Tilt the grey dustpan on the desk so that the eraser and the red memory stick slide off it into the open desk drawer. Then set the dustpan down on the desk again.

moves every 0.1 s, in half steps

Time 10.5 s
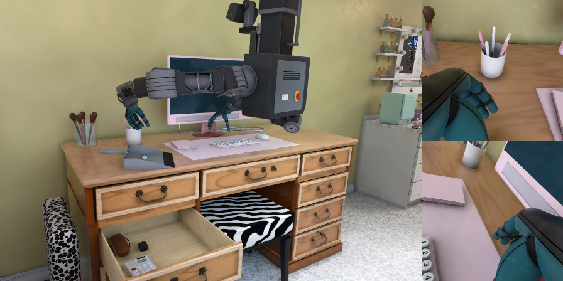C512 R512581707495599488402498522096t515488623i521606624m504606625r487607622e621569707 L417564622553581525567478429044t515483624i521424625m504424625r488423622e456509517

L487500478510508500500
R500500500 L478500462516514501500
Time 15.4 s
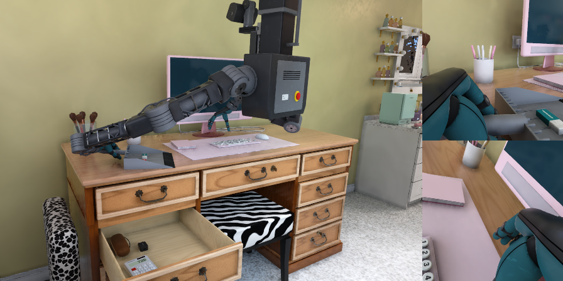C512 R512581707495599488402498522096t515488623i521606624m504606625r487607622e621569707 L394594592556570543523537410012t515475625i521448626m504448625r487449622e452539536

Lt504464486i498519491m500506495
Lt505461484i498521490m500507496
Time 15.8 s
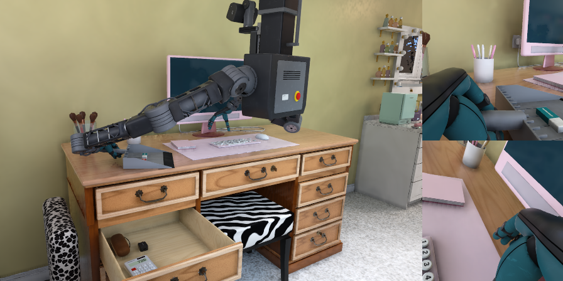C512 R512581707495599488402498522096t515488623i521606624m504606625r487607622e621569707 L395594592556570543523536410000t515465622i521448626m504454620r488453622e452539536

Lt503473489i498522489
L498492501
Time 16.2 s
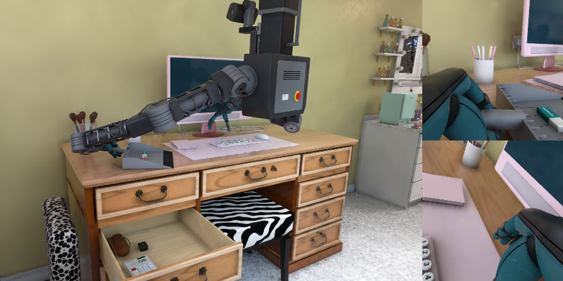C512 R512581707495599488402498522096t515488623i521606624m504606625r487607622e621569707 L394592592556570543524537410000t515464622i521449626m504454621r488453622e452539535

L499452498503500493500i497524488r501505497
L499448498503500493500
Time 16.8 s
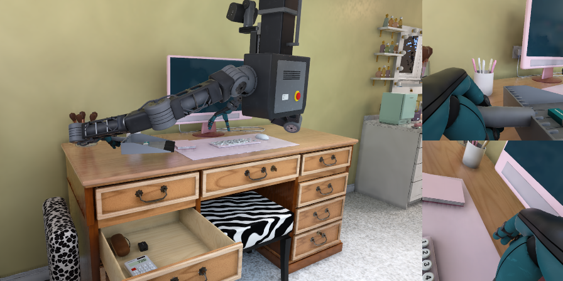C512 R512581707495599488402498522096t515488623i521606624m504606625r487607622e621569707 L394581592559567545525537411000t512460621i520455624m504452622r488457619e452536531

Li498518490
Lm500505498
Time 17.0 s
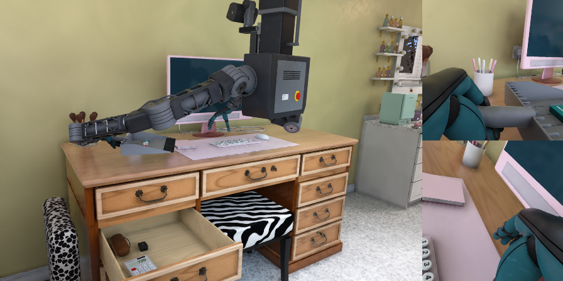C512 R512581707495599488402498522096t515488623i521606624m504606625r487607622e621569707 L394581592559567544525537411000t512461621i520455624m505453622r488457619e452536532

L500498497500498497500
L508500484500494497500t508475489
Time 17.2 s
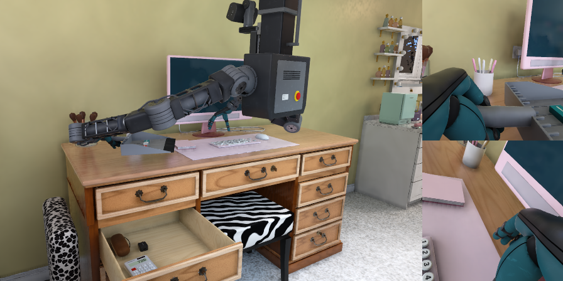C512 R512581707495599488402498522096t515488623i521606624m504606625r487607622e621569707 L394581592559567545526537411000t512461621i520456623m504453622r488457619e452536531

L517500468500490497500t509475489e527488449
L522500462499488498500e530482439
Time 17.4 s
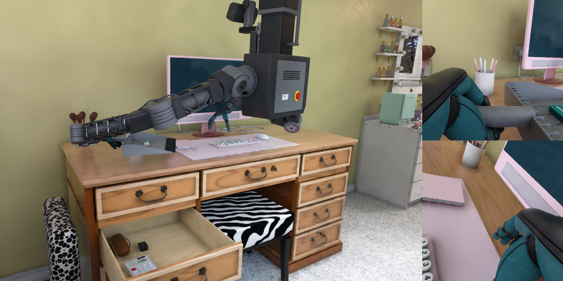C512 R512581707495599488402498522096t515488623i521606624m504606625r487607622e621569707 L396581589558567547529537412000t512461621i521456623m504453622r488457619e455535527

L521500463499488498500
L520498466500488497500
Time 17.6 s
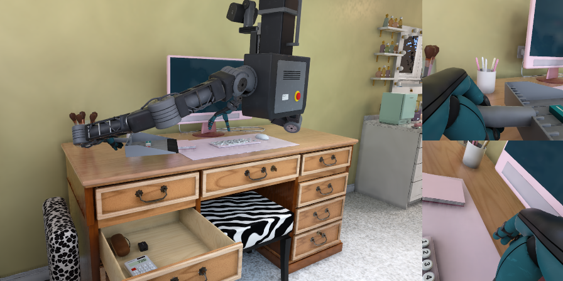C512 R512581707495599488402498522096t515488623i521606624m504606625r487607622e621569707 L398582586556567548531537412000t512461621i521456623m504453622r488457619e458532521

L520500466499490496500
L520500466499490496500e519460462
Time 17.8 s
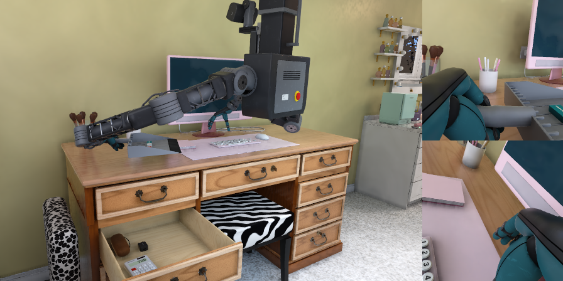C512 R512581707495599488402498522096t515488623i521606624m504606625r487607622e621569707 L400581582554567551536536414000t512460621i521456623m504453622r488457619e460528516

L520500469500490497500t509475489e522472465
L520500469500490497500e532486465
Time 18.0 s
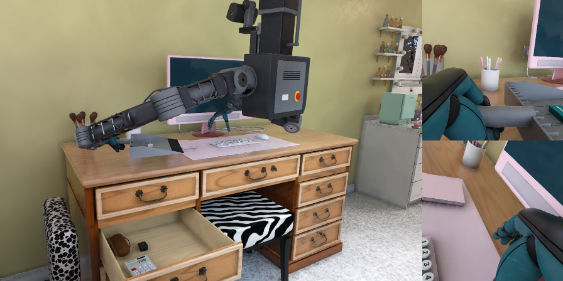C512 R512581707495599488402498522096t515488623i521606624m504606625r487607622e621569707 L402581579552567553539536415000t512460621i521456623m504453622r488457619e462525512

L520502469500490497500e531496468
L520502469500490497500t510475489e534498468
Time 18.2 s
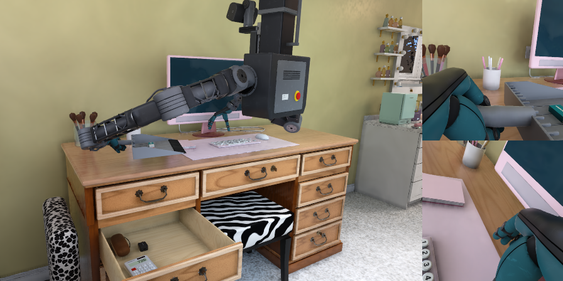C512 R512581707495599488402498522096t515488623i521606624m504606625r487607622e621569707 L404582576550567554542536417000t512460621i521456623m504453623r488457619e465524509

L518500470500490497500e540510469
L518496470500490497500
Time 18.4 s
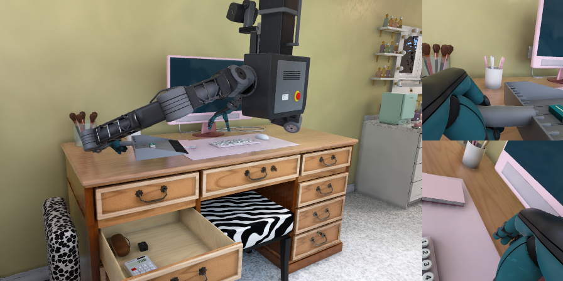C512 R512581707495599488402498522096t515488623i521606624m504606625r487607622e621569707 L405582574549567556544536418000t512460621i521456623m504453622r488457619e469525506

L517498468500490497500i498518490
L530500449500484497500e577542463
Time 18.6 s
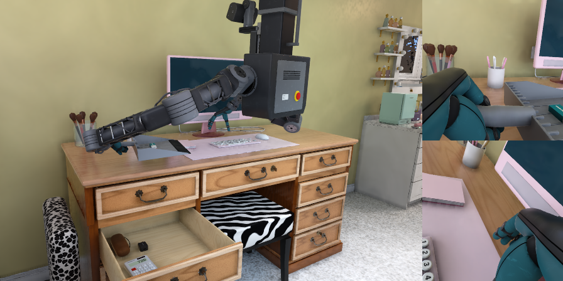C512 R512581707495599488402498522096t515488623i521606624m504606625r487607622e621569707 L408582570546567558548536420000t512460621i521456623m504453622r488457619e474527503

L546500423500476497500e621566456
L561502400500468497500e649574461
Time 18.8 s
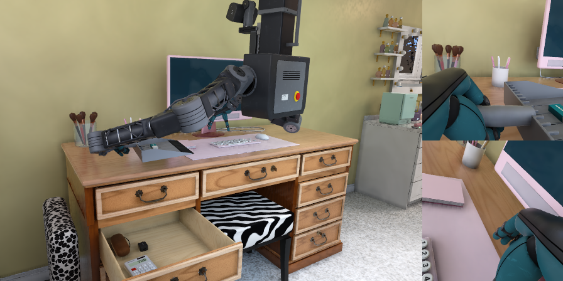C512 R511581707495599488402498522096t515488623i521606624m504606625r487607622e621569707 L412582563541567561554536424000t512460621i520455624m504453622r488457619e485533499

L562502394500466497500e649568478
L559502397500466497500e640566496
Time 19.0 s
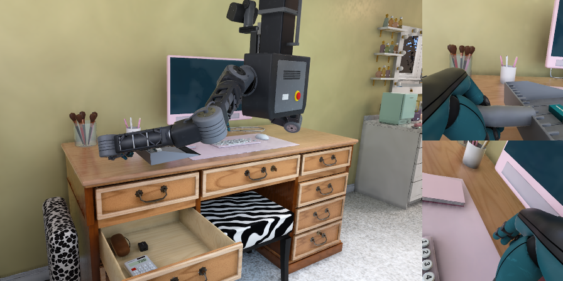C512 R512581707495599488402498522096t515488623i521606624m504606625r487607622e621569707 L418582553533568566563536431000t512460621i520455624m504453622r488457619e501540496

L559502399500466497500e628546504
L560502398500468497500e616518504
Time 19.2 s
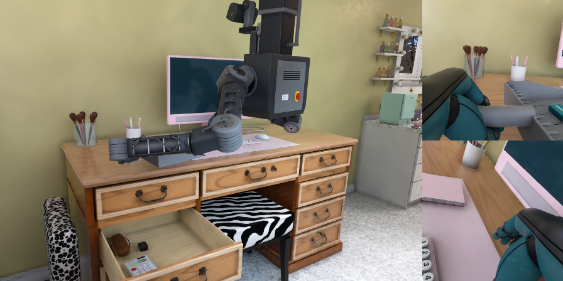C512 R512581707495599488402498522096t515488623i521606624m504606625r487607622e621569707 L424582543525568569571535440000t512460621i520455624m504453622r488457619e515546497

L560504398500468497500e604500502
L560504398500468497500e599494505
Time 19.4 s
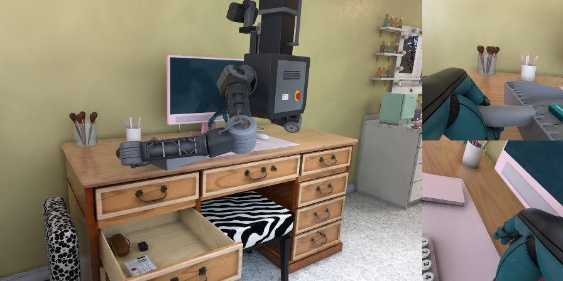C512 R512581707495599488402498522096t515488623i521606624m504606625r487607622e621569707 L430583532517568571578535448000t512460621i520455624m504453622r488457619e525546497

L559502399500466497500e593492510
L560504398500466497500t511474488e585488513
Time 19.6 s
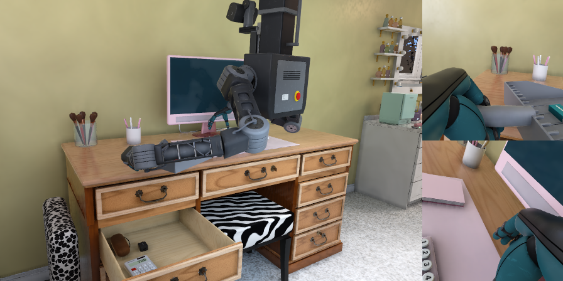C512 R512581707495599488402498522096t515488623i521606624m504606625r487607622e621569707 L437583522508569572584535458000t512460621i520455624m504453622r488457619e535545499

L559506399502466499500e576490517
L559512399499468498500e568492520
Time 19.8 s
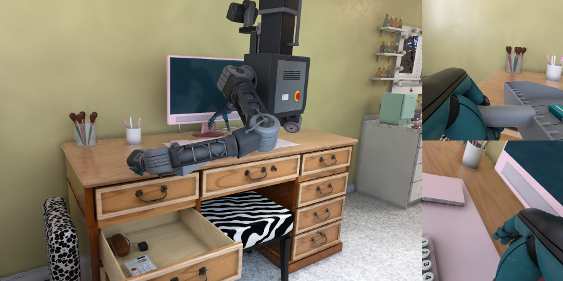C512 R512581707495599488402498522096t515488623i521606624m504606625r487607622e621569707 L443584512499569572588535468000t513460621i520455624m504453622r488457619e543544500

L560518401500468497500e559496522
L558528405499468496500e547500521
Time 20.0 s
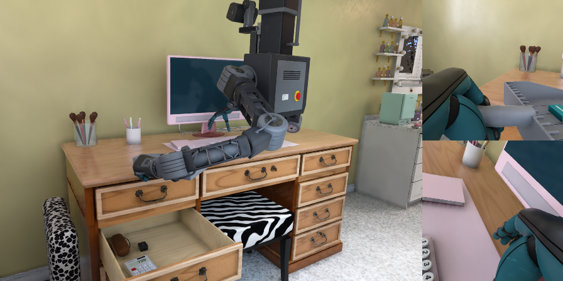C512 R512581707495599488402498522096t515488623i521606624m504606625r487607622e621569707 L447585504493570571591534475000t513460621i520455624m504453622r488457619e549544503

L554540407499468496500e537504521
L549558416498472494500e520510518
